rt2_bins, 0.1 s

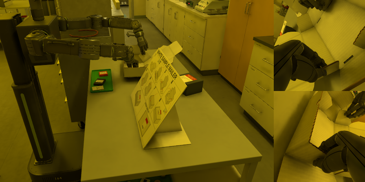R 562 -74 32, 12 -5 -99, 37 93 0, 0, tips 12 36 104, 20 43 104, 5 48 104, -8 36 47, -18 35 43. L 673 146 75, 26 9 -96, 1 100 9, 0, tips 12 -34 104, 20 -42 105, 5 -45 105, -8 -33 51, -18 -33 46. Base. Camera 404 -1365 621, 12 86 -49, 99 -15 -2

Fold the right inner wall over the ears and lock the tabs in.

0 128 128 128 128 128 128 255 128 128 128 128 128 128 128 128 128 128 128 128 128 128 128 128 128 128 128 128 128 254 127 128 129 128 128 128 128 128 128 128 128 128 128 127 127 128 128 128
